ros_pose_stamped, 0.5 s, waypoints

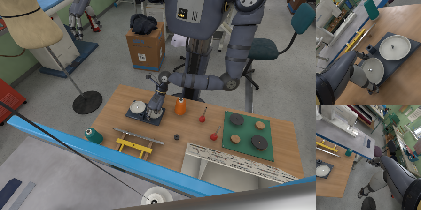R 431 -332 444, 0 0 -100, 100 0 0, 96, tips 15 -12 123, 21 106 124, 4 106 125, -13 107 122, -28 104 102. L 431 -22 34, -3 0 -100, -100 4 3, 96, tips 15 12 123, 24 -105 124, 6 -108 125, -10 -40 59, -22 -40 54. Base. Camera 804 303 758, -47 -37 -80, -55 83 -6
right_pose: {position: {x: 0.4306, y: -0.3321, z: 0.4438}, orientation: {x: 0.707, y: 0.707, z: 0.000, w: 0.000}}
right_gripper: {position: 0.0960}
right_thumb: {thumb_x: 0.0149, thumb_y: -0.0120, thumb_z: 0.1231}
right_index: {index_x: 0.0211, index_y: 0.1056, index_z: 0.1242}
right_middle: {middle_x: 0.0039, middle_y: 0.1063, middle_z: 0.1253}
right_ring: {ring_x: -0.0125, ring_y: 0.1067, ring_z: 0.1216}
right_little: {little_x: -0.0281, little_y: 0.1044, little_z: 0.1022}
left_pose: {position: {x: 0.4310, y: -0.0216, z: 0.0336}, orientation: {x: 0.693, y: -0.721, z: -0.009, w: 0.012}}
left_gripper: {position: 0.0960}
left_thumb: {thumb_x: 0.0150, thumb_y: 0.0121, thumb_z: 0.1229}
left_index: {index_x: 0.0240, index_y: -0.1055, index_z: 0.1244}
left_middle: {middle_x: 0.0063, middle_y: -0.1077, middle_z: 0.1249}
left_ring: {ring_x: -0.0100, ring_y: -0.0404, ring_z: 0.0588}
left_little: {little_x: -0.0216, little_y: -0.0403, little_z: 0.0543}
base: {forward: 0.0000, left: 0.0000, turn_left: 0.000}

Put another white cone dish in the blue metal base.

right_pose: {position: {x: 0.4316, y: -0.3324, z: 0.4430}, orientation: {x: 0.707, y: 0.707, z: 0.000, w: 0.000}}
left_pose: {position: {x: 0.4310, y: -0.0216, z: 0.0516}, orientation: {x: 0.693, y: -0.721, z: -0.008, w: 0.015}}
left_thumb: {thumb_x: 0.0150, thumb_y: 0.0034, thumb_z: 0.1248}
left_index: {index_x: 0.0240, index_y: -0.1018, index_z: 0.1253}
left_middle: {middle_x: 0.0066, middle_y: -0.1045, middle_z: 0.1255}
left_ring: {ring_x: -0.0099, ring_y: -0.0406, ring_z: 0.0658}
left_little: {little_x: -0.0216, little_y: -0.0391, little_z: 0.0600}
base: {forward: 0.0003, left: 0.0000, turn_left: 0.000}
